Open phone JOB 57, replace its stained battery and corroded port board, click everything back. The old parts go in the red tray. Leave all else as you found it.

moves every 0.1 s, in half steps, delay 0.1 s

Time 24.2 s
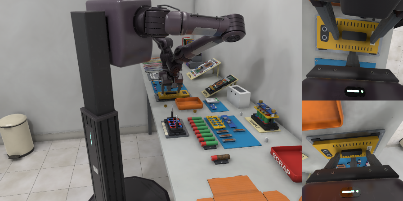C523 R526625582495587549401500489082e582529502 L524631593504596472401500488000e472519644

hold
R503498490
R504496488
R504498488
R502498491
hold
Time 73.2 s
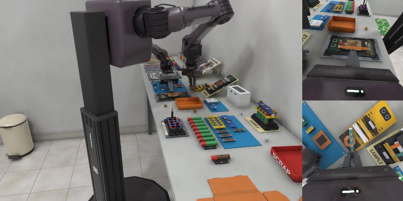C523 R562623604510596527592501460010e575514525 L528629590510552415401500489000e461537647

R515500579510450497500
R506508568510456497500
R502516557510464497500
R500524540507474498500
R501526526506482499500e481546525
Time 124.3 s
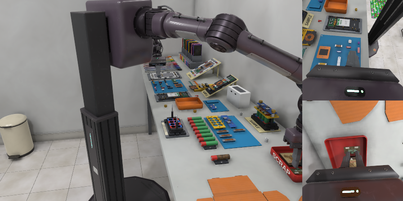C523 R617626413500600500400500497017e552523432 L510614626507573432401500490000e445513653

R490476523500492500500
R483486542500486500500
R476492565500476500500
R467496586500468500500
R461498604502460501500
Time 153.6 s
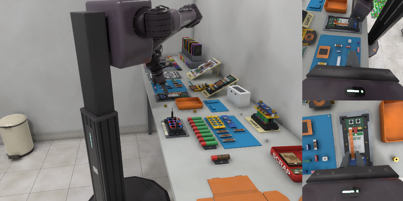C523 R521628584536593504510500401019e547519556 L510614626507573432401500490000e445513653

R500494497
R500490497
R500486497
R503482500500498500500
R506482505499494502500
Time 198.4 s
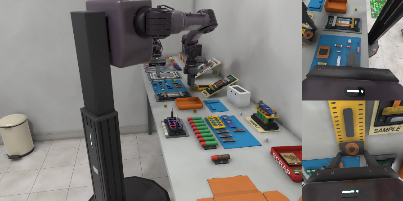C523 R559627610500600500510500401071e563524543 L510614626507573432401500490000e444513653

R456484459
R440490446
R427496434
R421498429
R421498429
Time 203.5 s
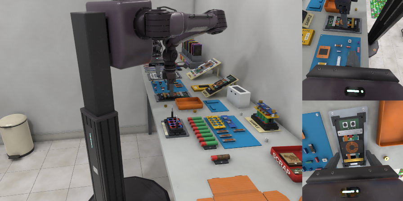C523 R525625581500600500508500400083e571524533 L510614626507573432401500490000e444514653

hold
R500500497500500500460
R500500497500500500470
hold
hold
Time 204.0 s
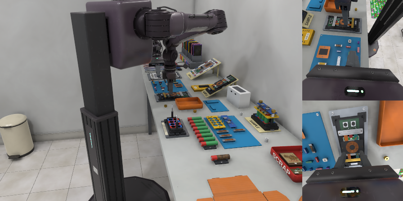C523 R525625581500600500508500400041e571525532 L510614626507573432401500490000e444514653

hold
hold
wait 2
R498498496
R489498494501498498500
R476498495
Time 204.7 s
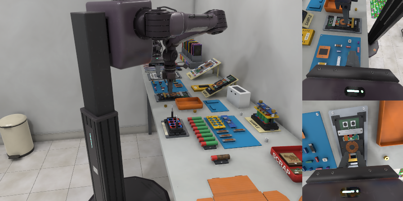C523 R524625580500600500509500400025e571525533 L510614626507573432401500490000e444514653

R466498494500498500500
R462498494
R460502492
R463504492500498500500
R474504495
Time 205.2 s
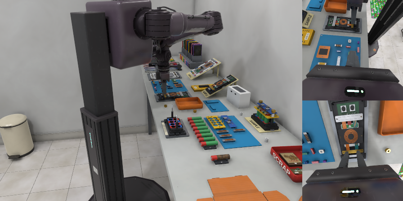C523 R514625579500600500510500401025e567527538 L510614626507573432401500490000e444514653

R488506496
R495512496
R500516497
R500516497
R501518498
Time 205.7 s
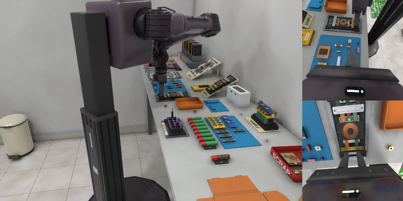C523 R512627579500600500511500401025e566529539 L510614626507573432401500490000e444514653

R501522498
R501524498
hold
hold
R501516498
R501508498
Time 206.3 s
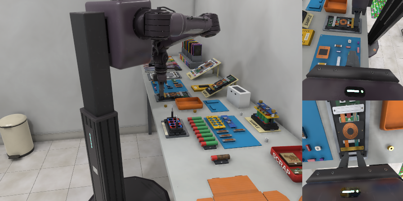C523 R512628579500600500511500401025e566529539 L510614626507573432401500490000e445514653

R501500498
R502494497
R507490498
R512490497
R520494497e510484490
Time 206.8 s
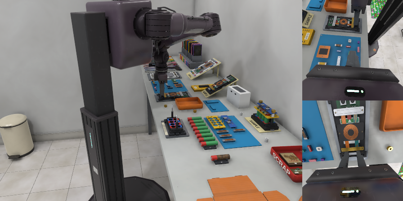C523 R513626579500600500511500401025e566528538 L510614626507573432401500490000e444514653

R524500501e506492492
R518508499e506500492
R507514498
R501518498
R501520498
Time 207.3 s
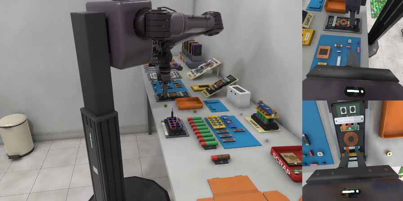C523 R517627580500600500511500401025e568527536 L510614626507573432401500490000e444514653

R501524498
R501526498
hold
hold
R501516498
R501508498
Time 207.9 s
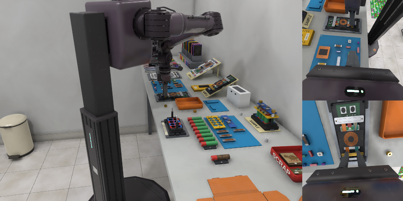C523 R518628580500600500511500401025e568527536 L510614626507573432401500490000e445514653

R500498497
R500490497
R500490497
hold
hold
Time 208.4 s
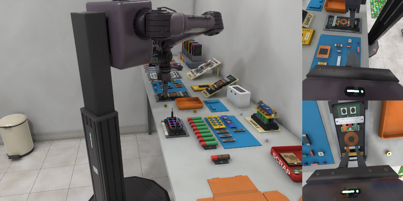C523 R518626580500600500511500401025e568526536 L510614626507573432401500490000e444514653

hold
R500498500
hold
R500496497
R502496497
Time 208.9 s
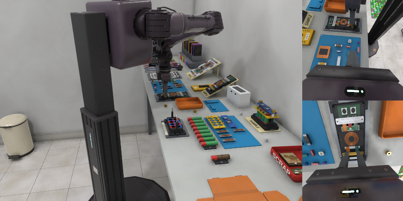C523 R518626580500600500511500401025e568526536 L510614626507573432401500490000e444514653

R514496498
R527498501
R546498503
R560500504
R569500505
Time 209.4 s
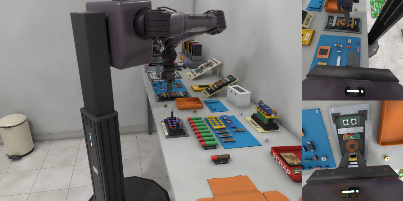C523 R527626581500600500511500401025e572525531 L510614626507573432401500490000e444514653

R569498505
R558500504
R542502502
R523504500
R508504499
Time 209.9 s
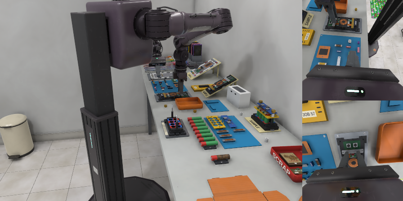C523 R541626582500600500511500401025e575523526 L510614626507573432401500490000e444514653

R501508496
R500514497
R500516497e495502509
R500520497e494504511
R500524497e498516503
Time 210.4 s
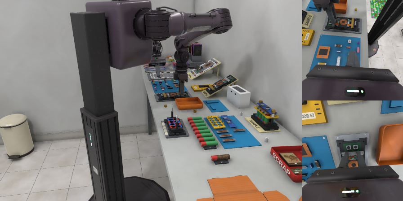C523 R541628582500600500511500401025e574523526 L510614626507573432401500490000e444514653

R500524497e498518503
hold
hold
R500516497
R500508497
R500498497
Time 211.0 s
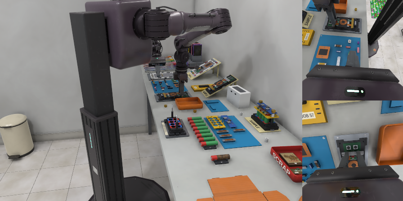C523 R541628582500600500511500401025e574524526 L510614626507573432401500490000e445514653

R500490497
R500490497
hold
hold
hold
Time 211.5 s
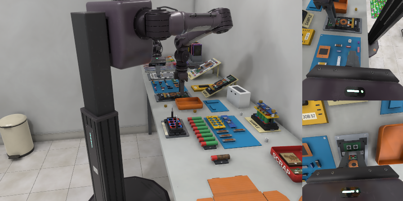C523 R541626582500600500511500401025e575523526 L510614626507573432401500490000e444514653

R500496497500500500516
R500492497
R500488497
R500488497
R500486500
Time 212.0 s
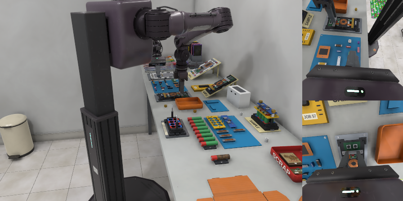C523 R541625582500600500511500401025e575522526 L510614626507573432401500490000e444514653

R505486504
R513490515
R524496528
R534498544
R547500557
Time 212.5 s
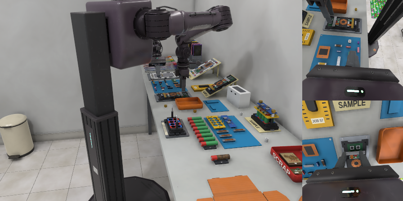C523 R545622587500600500511500401041e574521528 L510614626507573432401500490000e444514653

R564500564
R577500567e471498544
R585498563
R587496557
R581500542
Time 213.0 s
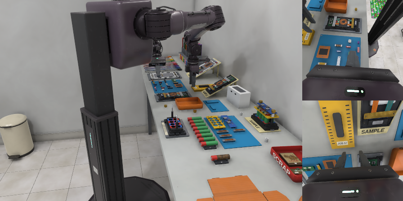C523 R565622605500600499511500401041e566521539 L510614626507573432401500490000e444514653

R572506530
R557512518
R538518509
R520520503
R507520498
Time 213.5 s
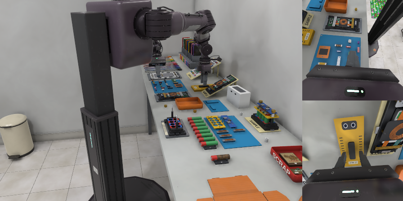C523 R581626613499600500511500401041e559527547 L510614626507573432401500490000e444514653

R501516496
R499510494
R499504494
hold
hold
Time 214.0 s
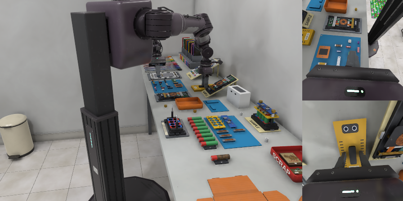C523 R581629613500600500511500401041e558529547 L510614626507573432401500490000e444514653

hold
hold
R498498493
R496498492
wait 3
R499498494500500500460
hold
hold
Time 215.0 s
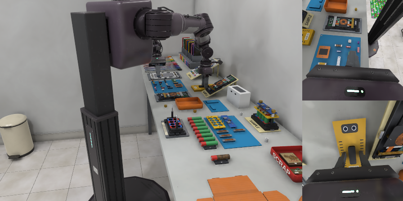C523 R581629612500600500511500401041e559529547 L510614626507573432401500490000e444514653

hold
hold
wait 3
R496496495
R496492495
R496482495
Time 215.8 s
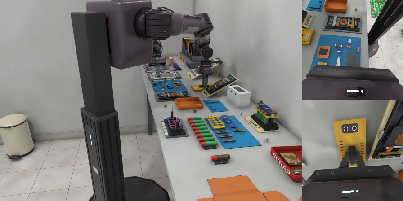C523 R581629612500600500511500401021e559529547 L510614626507573432401500490000e444514653

R489470494
R475460493
R459456491
R440458486
R419466483
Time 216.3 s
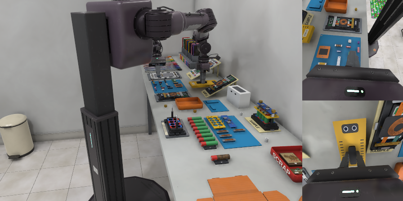C523 R574620612500600500511500401021e564521542 L510614626507573432401500490000e444514653

R405476475e510480487
R399488468e513488487
R399494458e510500487
R400498446e510504487
R410498436e512502484
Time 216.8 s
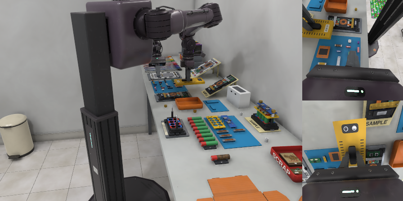C523 R548616604500600500511500401021e568518537 L510614626507573432401500490000e444514653

R418500427e516506479
R432504425e517512478
R449510428e516512479
R465516440e512510484
R477522455
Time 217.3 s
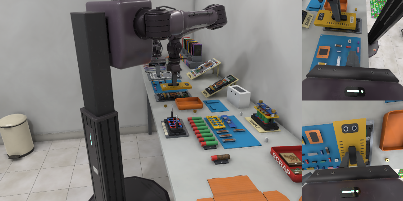C523 R530617585500600500511500401021e572520531 L510614626507573432401500490000e444513653

R488522470
R494520485
R498514493
R500506497
R500502497
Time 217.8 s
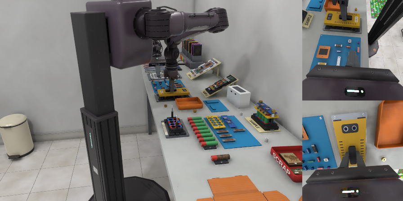C523 R527623580500600500511500401021e572523531 L510614626507573432401500490000e444514653

R500500497
hold
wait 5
R501500498
hold
hold
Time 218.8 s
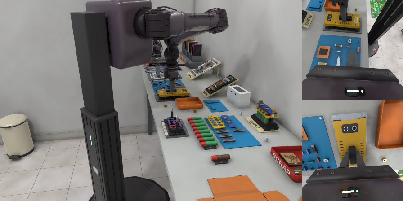C523 R527623581500600500511500401021e572523531 L510614626507573432401500490000e444514653

R498498499
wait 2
R500500497
R500504497
R500508497
R500508497
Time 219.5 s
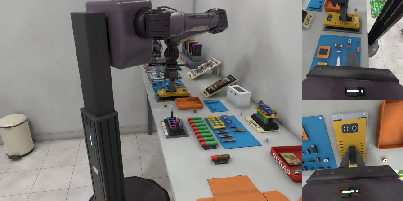C523 R527624581500600500511500401021e572524531 L510614626507573432401500490000e444514653

R500508497
R501508498
hold
R500502497
hold
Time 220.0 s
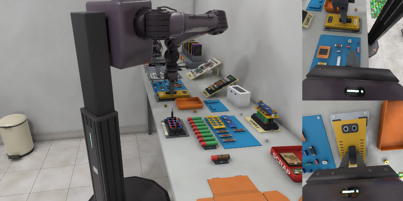C523 R527626581500600500511500401021e572525531 L510614626507573432401500490000e444514653

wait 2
R500504497
R500510497
R500516497
R500522497
R500526497
R500526497
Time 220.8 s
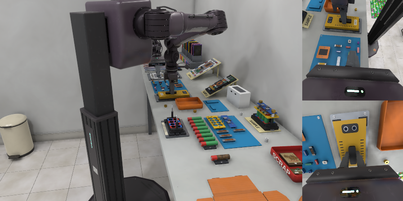C523 R527626581500600500511500401021e571525532 L510614626507573432401500490000e445514653

R500526497
hold
R500518497
R500512497
R500504497
R500498497
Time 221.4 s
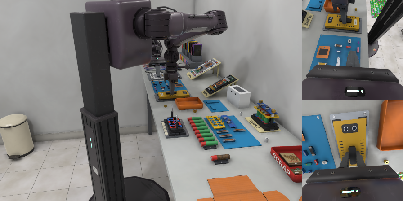C523 R527626581500600500511500401021e572526531 L510614626507573432401500490000e445514653

hold
hold
R500498497502500501539 L498498496500500500540
hold
hold
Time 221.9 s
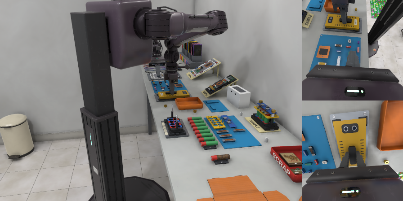C523 R527626581500600500511500401021e572525531 L510614626507573432401500490000e444514653

hold
hold
hold
L500498497
hold
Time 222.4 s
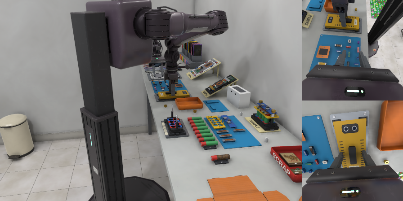C523 R527626581500600500511501401060e572525531 L510614626507573432401500490040e444514653

hold
R500496497
R500488497
R499474494
R497462490
R493448477e507466488 Le507500500
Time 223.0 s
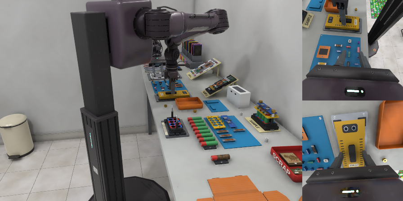C523 R527621580500600501511501401060e573523530 L510614626507573432401500490040e444514653

R488436463e509446482
R485438448e507440478
R484446439e510452470
R484460442e504460475
R485476451e501462483
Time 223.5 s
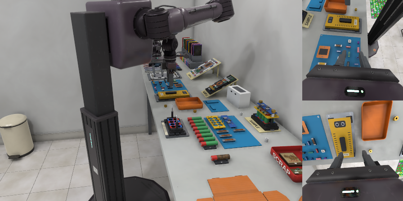C523 R523606567500600501511501401060e575509523 L510614626507573432401500490040e444514653

R488488466e501478488
R495496481e498492496
R499500492e498500499
hold
hold
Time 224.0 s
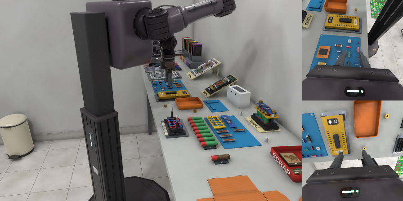C523 R522605563500600500511500401060e575506522 L510614626507573432401500490040e444514653

hold
hold
hold
hold
hold
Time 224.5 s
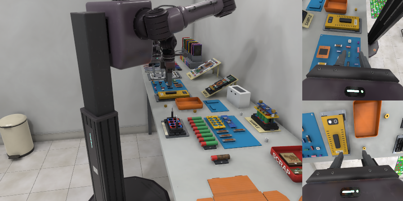C523 R522605563500600500511500401060e575506522 L510614626507573432401500490040e444514653

hold
hold
hold
hold
hold
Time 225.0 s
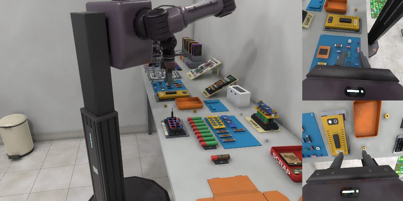C523 R522605563500600500511500401060e575506522 L510614626507573432401500490040e444514653

done
